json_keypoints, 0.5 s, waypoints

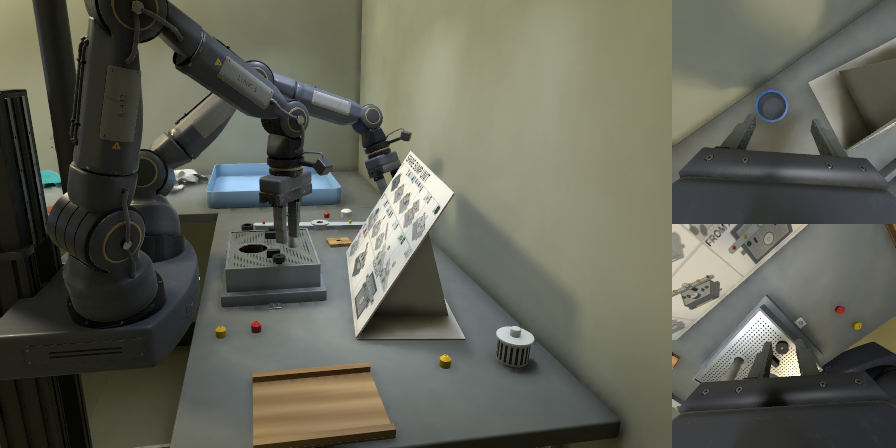R 370 -80 142, 0 0 -100, -62 -78 -1, 33. L 684 242 121, 32 -28 -90, -65 -76 0, 79. Base. Camera 309 -995 451, 16 94 -30, 99 -17 1
{"right": {"points": [369.4, -80.9, 262.1, 386.5, -59.8, 142.2, 353.6, -100.9, 141.9]}, "left": {"points": [645.0, 275.4, 229.8, 651.4, 204.0, 121.5, 715.9, 279.6, 121.1]}, "base": [0.0, 0.0, 0.000]}

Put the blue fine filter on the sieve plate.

{"right": {"points": [369.8, -81.2, 261.8, 386.7, -60.1, 142.0, 353.8, -101.2, 141.6]}, "left": {"points": [661.7, 274.0, 217.6, 683.4, 203.7, 110.6, 733.3, 289.7, 110.4]}, "base": [0.2, 0.2, 0.000]}
